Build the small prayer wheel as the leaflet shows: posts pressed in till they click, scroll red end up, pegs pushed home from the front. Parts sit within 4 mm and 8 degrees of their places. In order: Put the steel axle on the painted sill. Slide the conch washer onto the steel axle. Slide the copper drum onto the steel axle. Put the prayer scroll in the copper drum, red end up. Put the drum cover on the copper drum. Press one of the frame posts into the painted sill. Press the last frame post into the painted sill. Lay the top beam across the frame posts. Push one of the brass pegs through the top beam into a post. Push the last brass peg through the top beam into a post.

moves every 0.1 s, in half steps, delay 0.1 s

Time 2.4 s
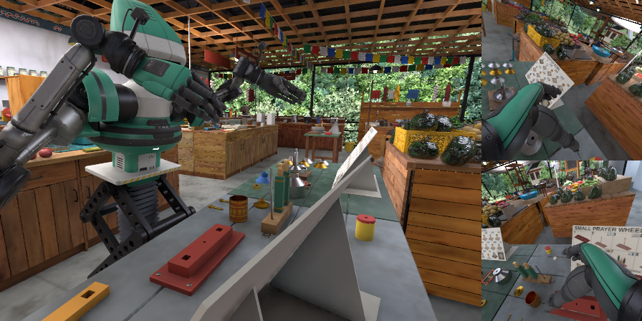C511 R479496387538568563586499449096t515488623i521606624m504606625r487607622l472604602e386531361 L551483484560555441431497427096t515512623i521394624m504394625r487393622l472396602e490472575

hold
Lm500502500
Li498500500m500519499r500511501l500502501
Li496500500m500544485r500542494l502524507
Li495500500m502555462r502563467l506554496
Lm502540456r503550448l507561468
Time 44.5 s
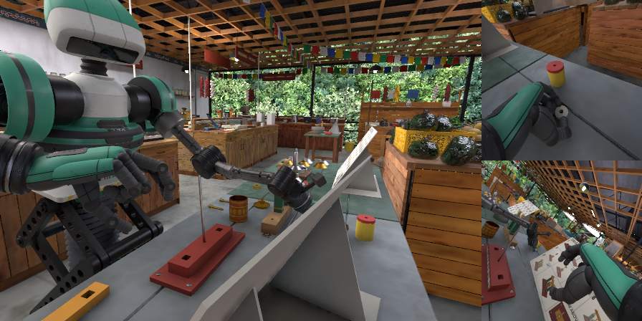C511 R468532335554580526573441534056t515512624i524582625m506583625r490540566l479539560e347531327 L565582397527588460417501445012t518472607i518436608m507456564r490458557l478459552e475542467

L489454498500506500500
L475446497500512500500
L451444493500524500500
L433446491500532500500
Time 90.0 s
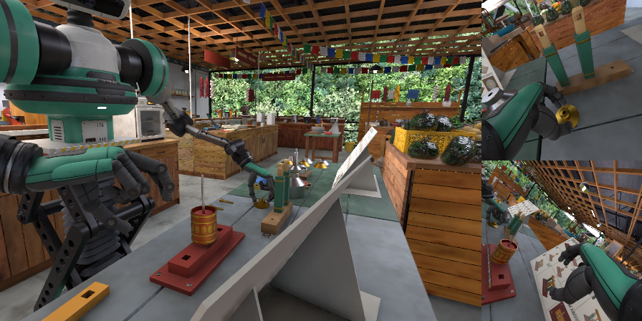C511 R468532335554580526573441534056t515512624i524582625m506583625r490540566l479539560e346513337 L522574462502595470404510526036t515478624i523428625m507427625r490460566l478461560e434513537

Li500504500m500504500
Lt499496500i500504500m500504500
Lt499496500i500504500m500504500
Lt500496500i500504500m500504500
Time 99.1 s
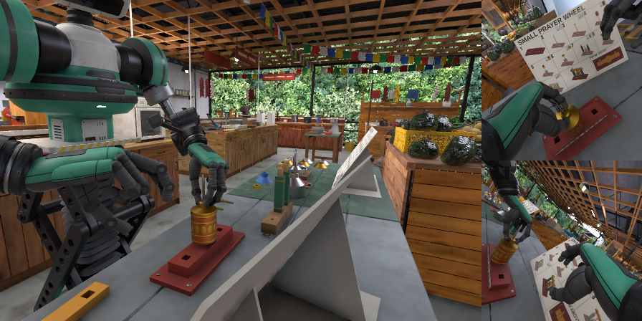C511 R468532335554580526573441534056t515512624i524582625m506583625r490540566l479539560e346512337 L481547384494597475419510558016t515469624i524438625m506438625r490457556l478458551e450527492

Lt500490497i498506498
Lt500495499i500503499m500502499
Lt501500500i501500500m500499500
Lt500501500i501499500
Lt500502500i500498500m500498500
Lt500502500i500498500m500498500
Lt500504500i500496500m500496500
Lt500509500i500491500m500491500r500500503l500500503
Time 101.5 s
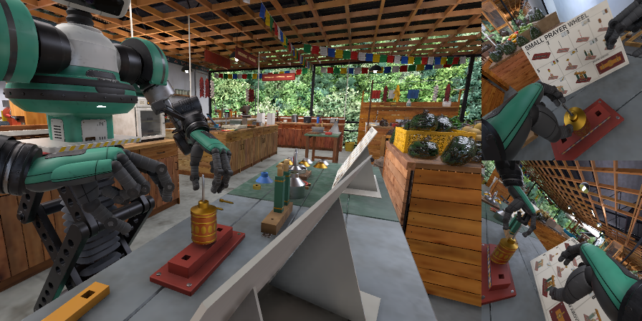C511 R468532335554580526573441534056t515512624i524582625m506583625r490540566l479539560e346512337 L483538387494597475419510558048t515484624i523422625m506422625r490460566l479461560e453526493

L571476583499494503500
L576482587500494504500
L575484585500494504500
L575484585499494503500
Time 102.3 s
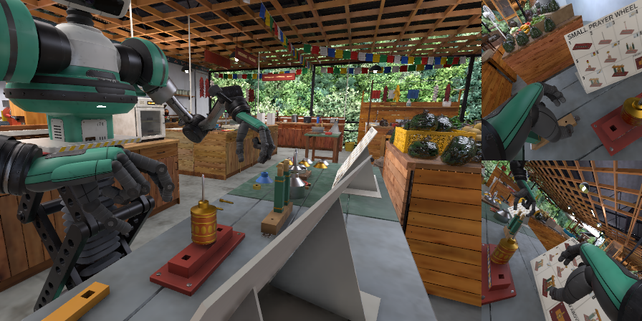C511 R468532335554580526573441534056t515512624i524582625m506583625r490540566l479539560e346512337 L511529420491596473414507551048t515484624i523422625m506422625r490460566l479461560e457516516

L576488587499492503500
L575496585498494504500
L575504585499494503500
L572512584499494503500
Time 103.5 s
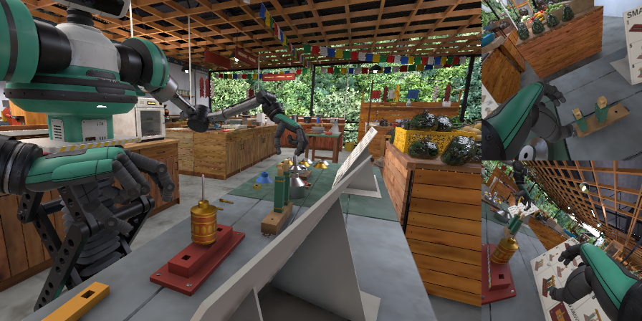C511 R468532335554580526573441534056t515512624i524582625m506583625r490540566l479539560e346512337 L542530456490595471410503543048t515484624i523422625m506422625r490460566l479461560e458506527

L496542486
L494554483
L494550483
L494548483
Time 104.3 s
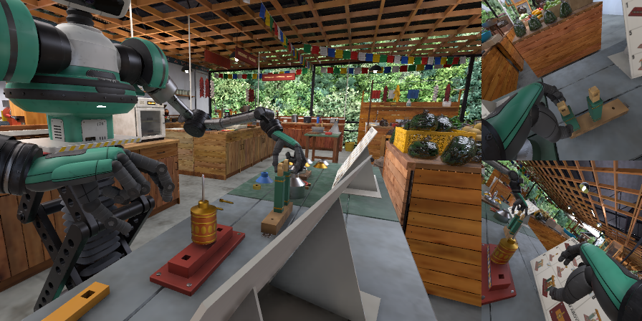C511 R468532335554580526573441534056t515512624i524582625m506583625r490540566l479539560e346512337 L540546450489595471410503543048t515484624i523422625m506422625r490460566l479461560e455512524

hold
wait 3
Lt500497500i500503500m500502500
Lt500495500i500505500m500504500
hold
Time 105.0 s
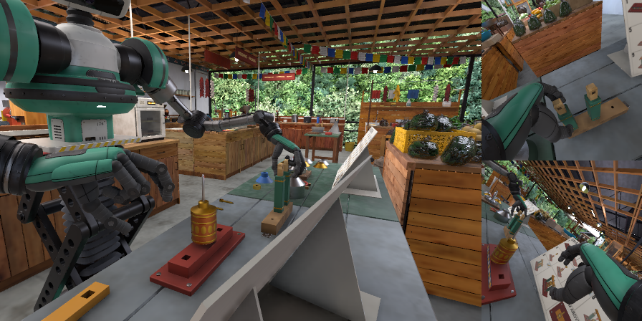C511 R468532335554580526573441534056t515512624i524582625m506583625r490540566l479539560e346512337 L540548449490595471410503543047t515484624i523423625m506422625r490460566l479461560e454512523

Lt500496500i500505500m500504500
Lt500496500i500505500m500504500
Li500505500m500504500
Lt500496500i500505500m500504500
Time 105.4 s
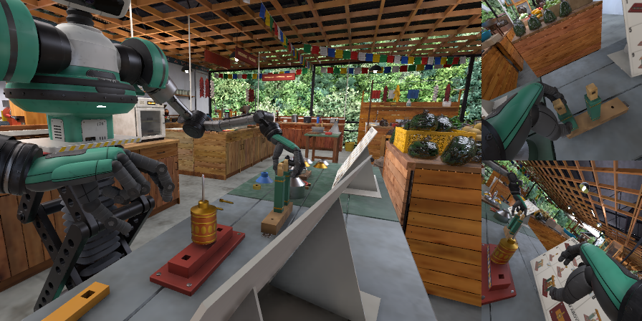C511 R468532335554580526573441534056t515512624i524582625m506583625r490540566l479539560e346512337 L540548450490595471410503543036t515479624i523429625m506427625r490460566l479461560e454512523

Lt500496500i500505500m500504500
Lt500496500i500505500m500504500
Lt500496500i500505500m500504500
Lt499500500i500501500m500504501
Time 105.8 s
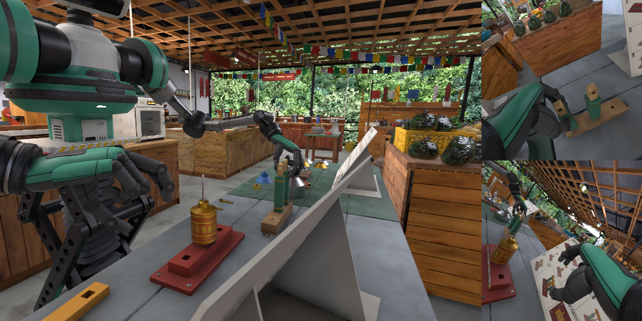C511 R468532335554580526573441534056t515512624i524582625m506583625r490540566l479539560e346512337 L540548450490595471410503543026t515474624i524435626m506432625r490460566l479461560e454512523

Lm500504501
Lt500501500m500505500
Lt500494499i500504499m500502499
Lt502481495i499509497m500507496r500500498l500499498
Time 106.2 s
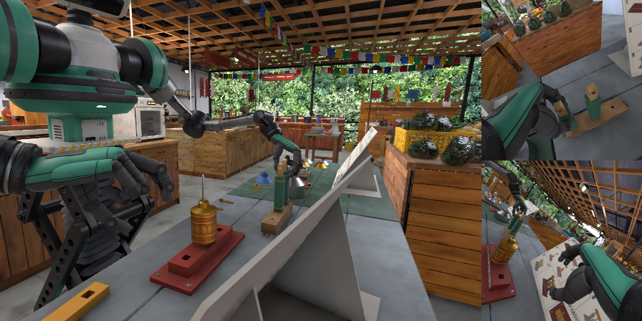C511 R468532335554580526573441534056t515512624i524582625m506583625r490540566l479539560e346512337 L540548449490595471410503543025t515476625i524436626m506436626r490460566l479461560e454512523

Lt503470490i498514496m500511495r500500497l500500497
Lt503468488i498515495m499514494
Li498516494r500500497l501500497
Lm499515493r500500497
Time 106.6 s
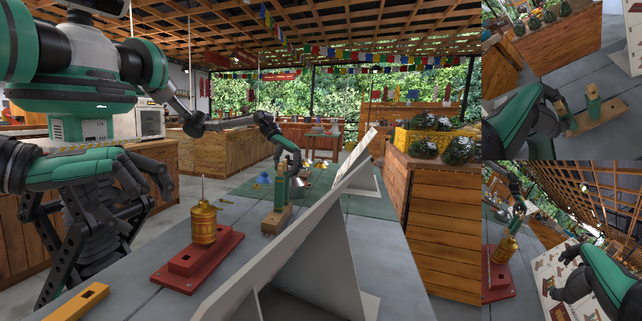C511 R468532335554580526573441534056t515512624i524582625m506583625r490540566l479539560e346512337 L540548450490595471410503543020t515472624i524437625m507437625r490460563l479461557e454512523

Li497516494l501499498
Lr500500497l500500498
hold
L500488500r500499497l500500498
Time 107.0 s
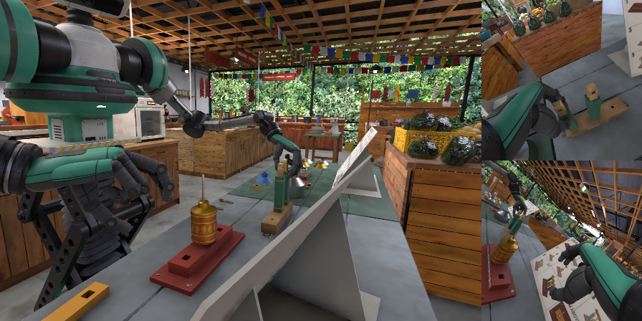C511 R468532335554580526573441534056t515512624i524582625m506583625r490540566l479539560e346512337 L540548450490595471410503543020t515472624i524438625m507437625r491460559l479460554e454512523

L500470500
L500452500
L496444500t504469488r499499499l500499499
L478438500
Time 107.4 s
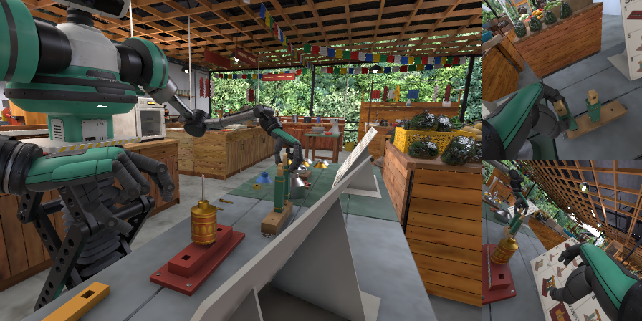C511 R468532335554580526573441534056t515512624i524582625m506583625r490540566l479539560e346512337 L540541450490595471410503543020t515472624i524438625m507437625r491459557l479460552e455511524

L456428502
L434426497r500499499l500499499
L420430487
L416452465
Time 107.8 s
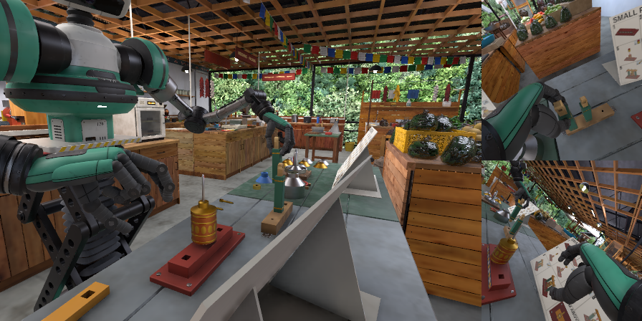C511 R468532335554580526573441534056t515512624i524582625m506583625r490540566l479539560e346512337 L530528449490595471410504543020t515472624i524438625m507437625r490458556l478459551e454508529

L419480440
L426506421
L433520412
L437526412
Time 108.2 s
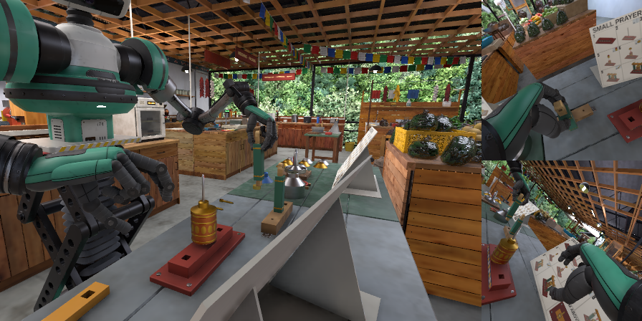C511 R468532335554580526573441534056t515512624i524582625m506583625r490540566l479539560e346512337 L515524437490595471410504543020t515472624i524438625m507437625r490458556l478458551e453509529

L436528410
L438528409497500499500
L438528409
L437530412
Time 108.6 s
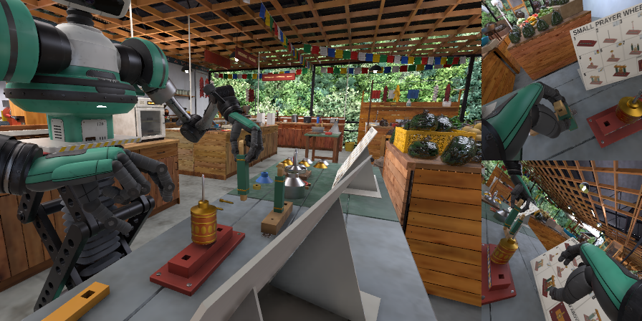C511 R468532335554580526573441534056t515512624i524582625m506583625r490540566l479539560e346512337 L502530419490595470410504543020t515472624i524438625m507437625r490458556l478458551e453517518

L439528415
L447524424
L459518439
L472512459
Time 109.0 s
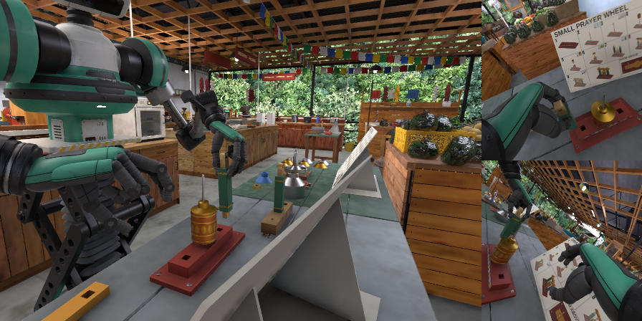C511 R468532335554580526573441534056t515512624i524582625m506583625r490540566l479539560e346512337 L491535402490595470410504543020t515472624i524438625m507437625r490458556l478458551e452523505

hold
hold
L499500503
hold
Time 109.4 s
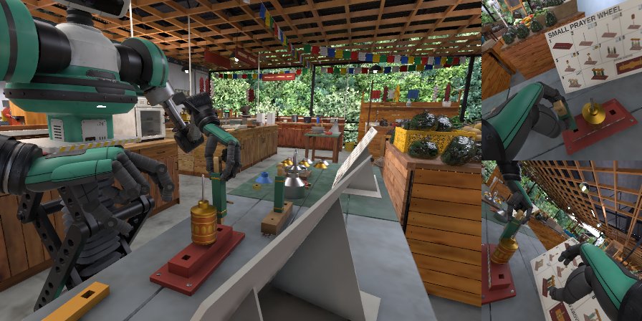C511 R468532335554580526573441534056t515512624i524582625m506583625r490540566l479539560e346512337 L489536399490595470410504543020t515472624i524438625m507437625r490458556l478458551e451525500

L500502500
L501508502498496501500t505469488r500499500
L502516506498492504500
L500518507
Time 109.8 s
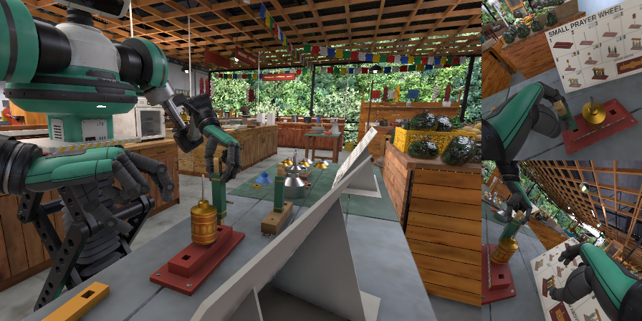C511 R468532335554580526573441534056t515512624i524582625m506583625r490540566l479539560e346512337 L489538399490595469409504541020t515472624i524437625m507437625r490457556l478458551e450525501

L500516504499496503500
L501512502
L500504500
hold
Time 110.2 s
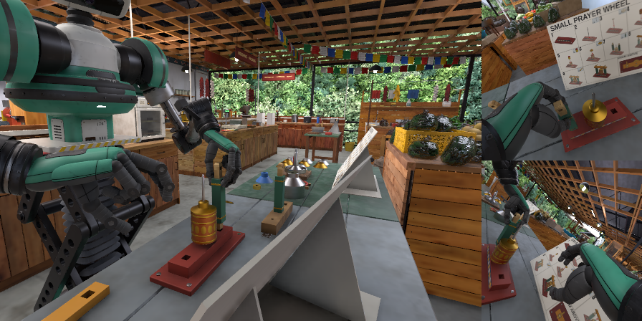C511 R468532335554580526573441534056t515512624i524582625m506583625r490540566l479539560e346512337 L489541400489594468408502539020t516472624i524437625m507437625r490457556l478458551e448526502

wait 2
L500500500
L500504500
L500506500
L500508500
L500508500
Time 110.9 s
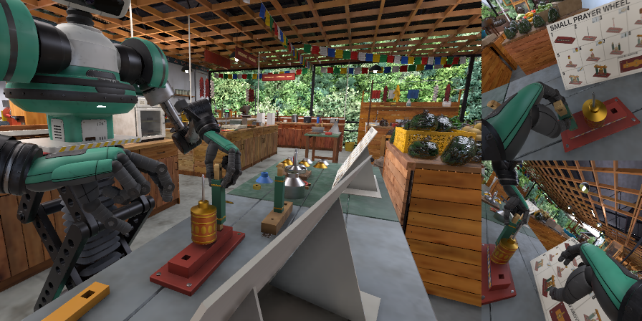C511 R468532335554580526573441534056t515512624i524582625m506583625r490540566l479539560e346512337 L489541400489594468408503539020t516472624i524437625m507437625r490457556l478458551e448526502

L500510500
L500510500
L500508500
L498508501
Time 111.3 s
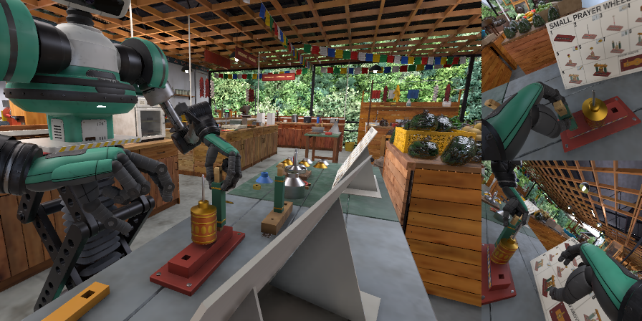C511 R468532335554580526573441534056t515512624i524582625m506583625r490540566l479539560e346512337 L489543399489594468408503539020t516472624i524437625m507437625r490457556l478458551e448526502

hold
hold
hold
L500500500
L500504500498500501500
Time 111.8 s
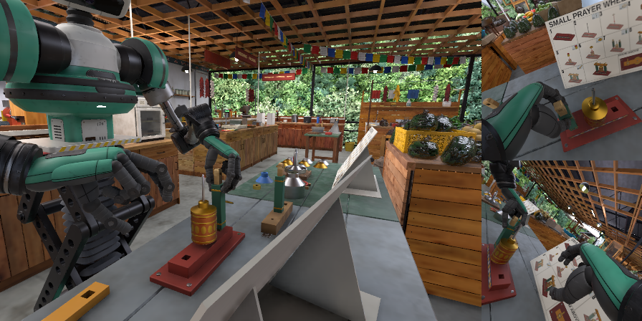C511 R468532335554580526573441534056t515512624i524582625m506583625r490540566l479539560e346512337 L489544400489594468408503539020t516472624i524438625m507437625r490457556l478458551e447527503

L500508500i497516494m499514494
L500512500
L500512500
L500514500
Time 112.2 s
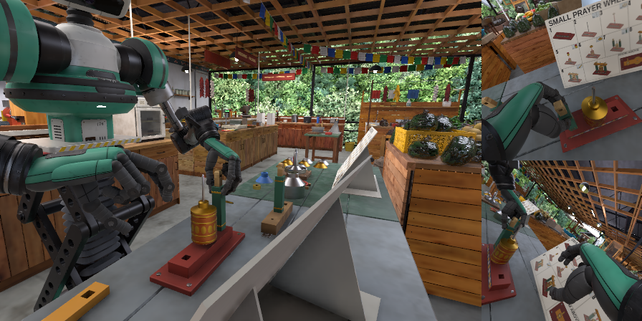C511 R468532335554580526573441534056t515512624i524582625m506583625r490540566l479539560e346512337 L489546399489594467408503539020t516472624i523437625m506437625r490457556l478458551e446527503

L501518502
L499522503
L498526501
L498530501t502470488
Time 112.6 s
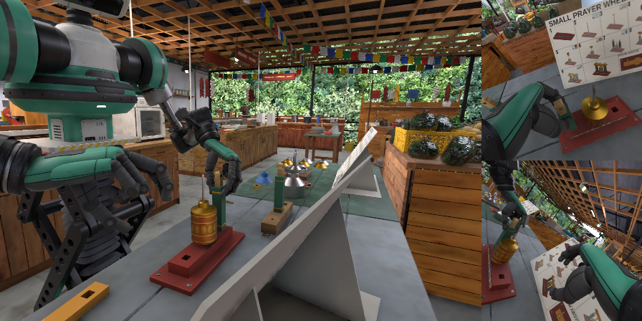C511 R467532335554580526573440534056t515512624i524582625m506583625r490540566l479539560e346512337 L489546399489594466408504539020t517471624i523437625m506437625r490457556l478458551e446527503

L498532504
L498534504
L498538504e497500507
L497536502
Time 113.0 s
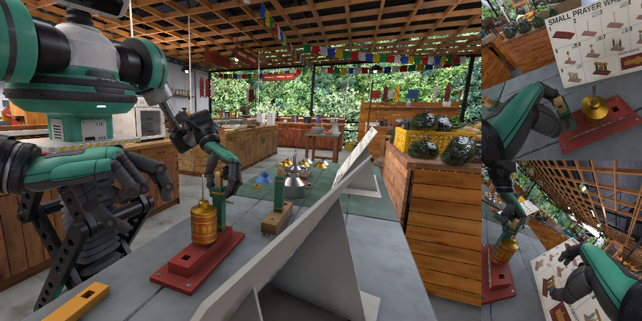C511 R467532335554580526573440534056t515512624i524582625m506583625r490540566l479539560e346512337 L489548399490593466408504539020t518471624i523436625m507437625r490457556l478458551e446527504

L497536502
L497532502
L497526502
hold
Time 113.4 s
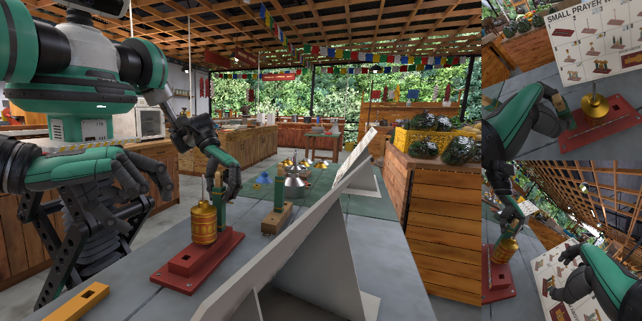C511 R468532335554580526573440534056t515512624i524582625m506583625r490540566l479539560e346512337 L489550399490594466408504539020t518471624i523436625m507437625r490457556l478458551e446527504

hold
L497520502
hold
hold
hold
L502500499500500500500
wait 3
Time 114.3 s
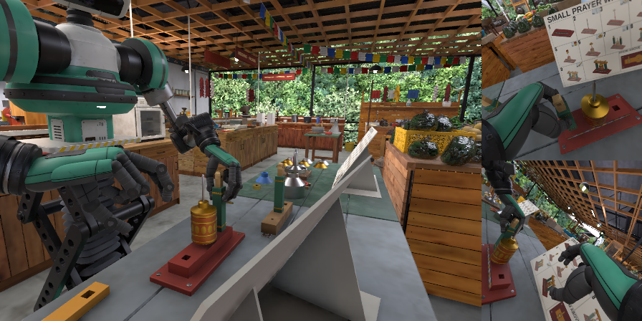C511 R468532335554580526573441534056t515512624i524582625m506583625r490540566l479539560e346512337 L489550399490594466408504539020t518472624i523437625m506437625r490457556l478458551e446527504

L500500500
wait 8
Lt500481494i499510497m499509496
Lt500497500i500502500m500502500
Lt500501500i500499500m500499500
L500500500t500501500i500499500m500498500
Lt500501500i500498500m500498500
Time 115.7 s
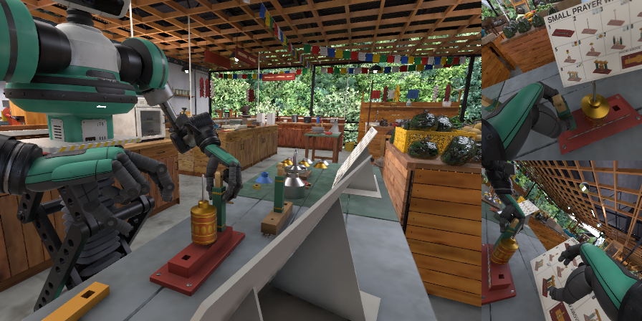C511 R468532335554580526573441534056t515512624i524582625m506583625r490540566l479539560e346512337 L489550399490594466408504539024t518474624i523435626m506436625r490457556l478458551e446527504

Lt500502500i500497500m500498500
Lt499506500i500493500m500493500r500501502l500501502
Lt498505500r500503504l500501503
Lt498503500i501496500r500502506l501503504
Lr500501504l501501505
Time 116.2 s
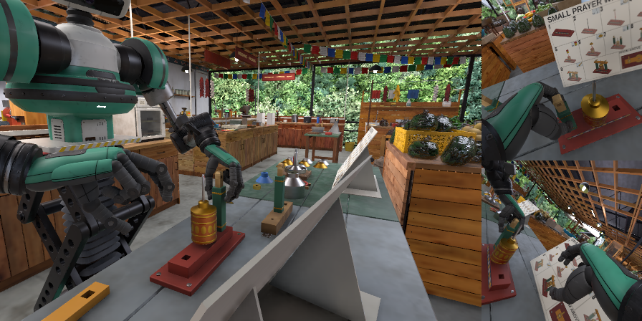C511 R468532335554580526573441534056t515512624i524582625m506583625r490540566l479539560e346512337 L489550399490594466408504539035t517479624i523429626m506429625r490459558l478459553e446527504

hold
Lt499499500r500500502l500500503
Lr500500502
Lr500500502l500500502
